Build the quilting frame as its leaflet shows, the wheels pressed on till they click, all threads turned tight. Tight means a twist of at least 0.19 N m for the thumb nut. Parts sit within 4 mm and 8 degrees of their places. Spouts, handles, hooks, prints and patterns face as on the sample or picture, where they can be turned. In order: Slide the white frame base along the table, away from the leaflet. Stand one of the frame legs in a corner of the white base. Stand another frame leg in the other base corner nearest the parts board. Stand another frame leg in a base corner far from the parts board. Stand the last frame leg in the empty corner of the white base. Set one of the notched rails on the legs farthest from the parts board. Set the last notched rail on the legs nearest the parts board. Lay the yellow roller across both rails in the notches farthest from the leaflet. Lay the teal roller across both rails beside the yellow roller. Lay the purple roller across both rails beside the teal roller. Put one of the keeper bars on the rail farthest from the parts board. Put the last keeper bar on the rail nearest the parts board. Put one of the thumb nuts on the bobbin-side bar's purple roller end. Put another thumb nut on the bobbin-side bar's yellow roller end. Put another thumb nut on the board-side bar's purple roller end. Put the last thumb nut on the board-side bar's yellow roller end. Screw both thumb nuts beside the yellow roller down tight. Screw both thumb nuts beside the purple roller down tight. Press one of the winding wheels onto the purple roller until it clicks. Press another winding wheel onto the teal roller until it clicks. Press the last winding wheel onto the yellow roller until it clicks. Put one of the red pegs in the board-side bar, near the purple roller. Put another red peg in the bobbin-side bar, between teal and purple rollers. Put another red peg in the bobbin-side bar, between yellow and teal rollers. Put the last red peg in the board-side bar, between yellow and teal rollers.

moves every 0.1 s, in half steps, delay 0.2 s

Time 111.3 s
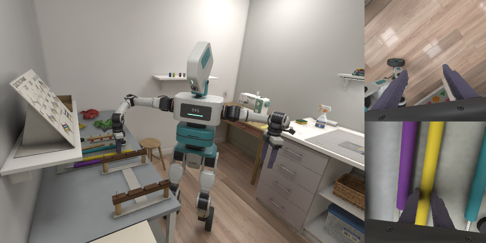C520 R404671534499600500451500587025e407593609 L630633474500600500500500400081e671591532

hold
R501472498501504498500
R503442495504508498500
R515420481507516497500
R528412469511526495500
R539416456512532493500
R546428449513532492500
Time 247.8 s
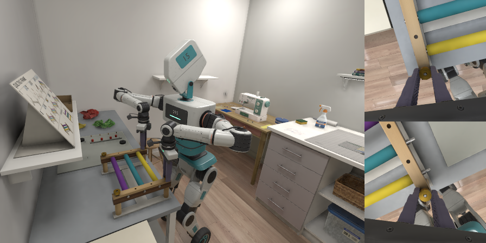C520 R451644515500600500509500600027e400573571 L494644441500600500459500591025e566574418

R502500501501558498500 L501500498500552500500
R502500501501542498500 L501500498498538499500
L501500498498514499500
hold
hold
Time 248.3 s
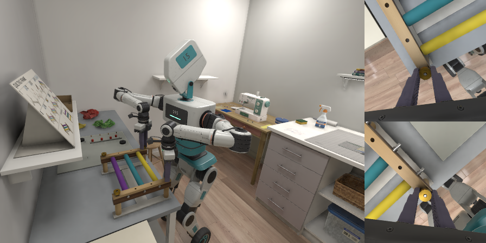C520 R451644515500600500537500593027e400573571 L494644441500600500483500599025e566575418

R502500501500514500500 L501500498498528499500
R502500501500524500500 L501500498500552500500
R502500501501516498500 L501500498500538500500
R502500501501506498500
hold
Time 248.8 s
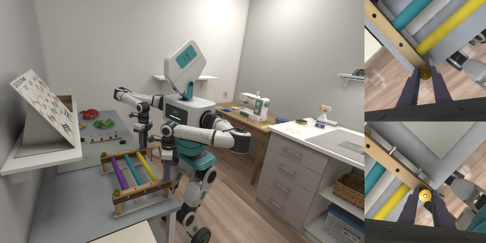C520 R451644515500600500547500588027e400573570 L494644441500600500507500600025e566576418

hold
L500500500500500500500
hold
hold
hold
R502500501501500498517 L500500500500500500519
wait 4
R498500499500500500500
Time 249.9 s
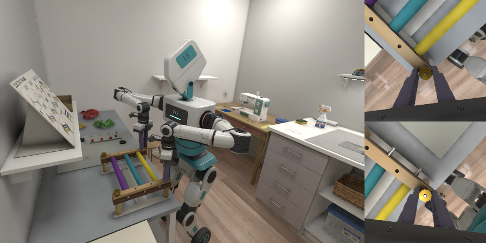C520 R451644515500600500548500588038e400573571 L494644441500600500509500600042e565576418

R498500499500496500500 L500500500500494500500
R500500500500484500500 L500500500500484500500
R500500500500464500500 L501500498498466499500
R500500500500436500500 L501500498498436499500
R501500498500414500500 L500500500500412500500
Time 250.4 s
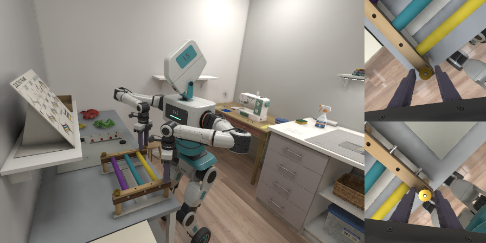C520 R451644515500600500540500592044e400573571 L494644441500600500500500600044e565576418

R501500498500404500500 L500500500500404500500e502492501
R500500500500404500500 L500500500500404500500
R500500500500404500500 L499498502500404500500
R498500499500404500500e498506499 L500500500500404500500
R500500500500404500500 L500500500500404500500
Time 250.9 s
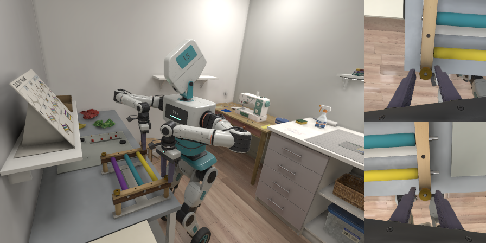C520 R451644515500600500459500591044e400576570 L494644441500600500426500567044e565575418

R500500500500418500500 L500500500499418502500
R500500500500456500500 L500500500500456500500
hold
hold
hold
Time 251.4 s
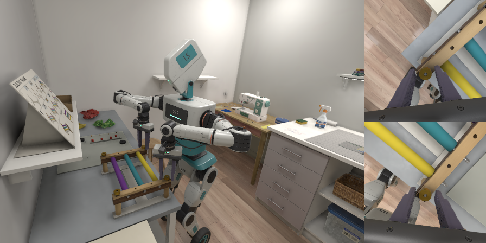C520 R451644515500600501412500548044e399578569 L494644441500600500400500508044e565574418

hold
hold
R501500503
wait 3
R500500500500498500474 L500500500500500500474
hold
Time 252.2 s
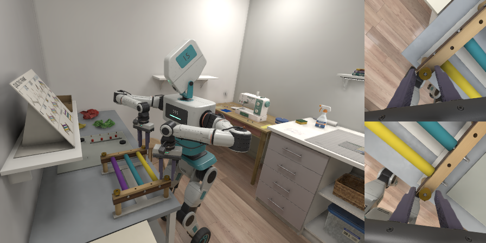C520 R451644515500600501412500548044e399578570 L494644441500600500400500509044e565574418

hold
hold
hold
hold
R500500500500506500500 L500500500500504500500
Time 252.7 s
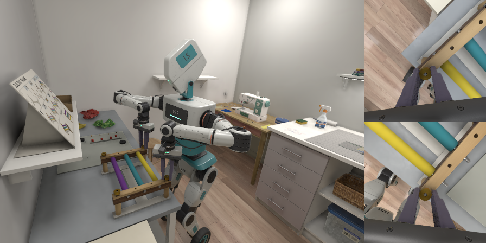C520 R451644515500600500412500547027e399578570 L494644441500600500400500509026e565574418

R500500500500516500500 L500500500500514500500
R500500500500526500500 L500500500500526500490
R500500500500534500500 L500500500500536500500e502496501
R500500500500534500500e501492503 L500500500500534500500
L502500501500518500500
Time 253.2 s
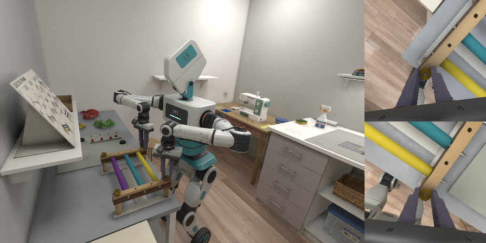C520 R451644515500600500420500560027e399578570 L494644441500600500403500523026e565575418

hold
hold
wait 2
R497500501500514500500 L502500501500534500500
R497500501500526500500 L502500501500562500500
R497500501500520500500 L502500501500546500500
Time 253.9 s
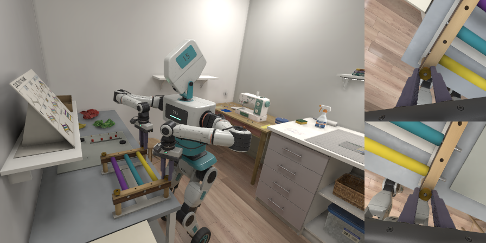C520 R451644515500600500427500568027e400577570 L494644441500600500406500535025e565574418

hold
hold
hold
R497500501500512500500 L502500501500512500500
R497500501500520500500 L502500501500520500500
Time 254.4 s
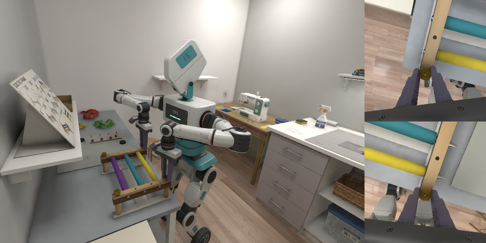C520 R451644515500600500436500577027e400576570 L494644441500600500420500560025e565575418

R497500501500514500500 L502500501500514500500
hold
hold
R497500501500512500500
R497500501500520500500
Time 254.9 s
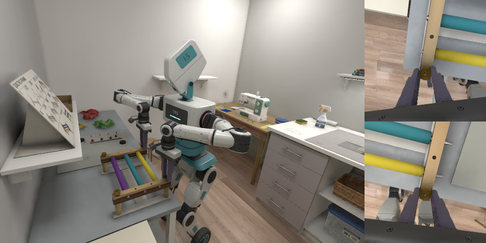C520 R451644515500600500443500582027e400576570 L494644441500600500426500567025e565575418

R497500501500514500500
hold
hold
R497500501499512502500 L503500499501502498500
R497500501499520502500
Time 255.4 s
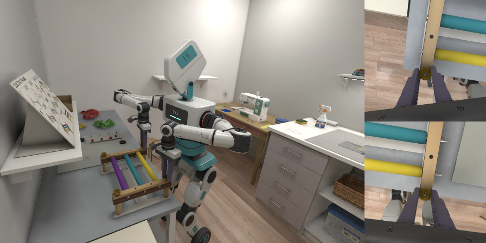C520 R451644515501600500450500586027e400576570 L494644441500600500426500567025e565575418

R497500501500516500500
hold
hold
R500500500500500500500 L500500500500500500500
hold
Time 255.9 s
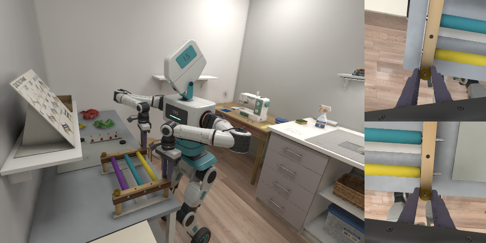C520 R451644515501600500457500590027e400576570 L494644441500600500426500568025e565575418

hold
hold
R500500500500500500517 L500500500500500500519
hold
hold
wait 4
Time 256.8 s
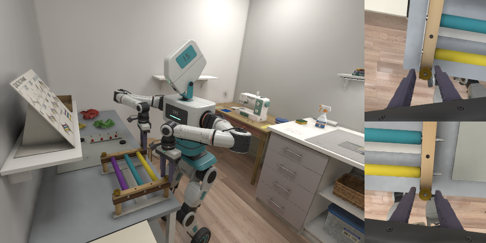C520 R451644515501600500457500590044e400576570 L494644441500600500426500568044e565575418

hold
R496472499501500503500 L497474498500498500500
R486444493501498503503 L490448493500494500500
R461438476502488504500 L461442479499486502500
R433444460502480504500 L431450463499478502500
R418456450502476504500 L413464454501474503500
R412466445502474504500 L408474450501474503500e428482507
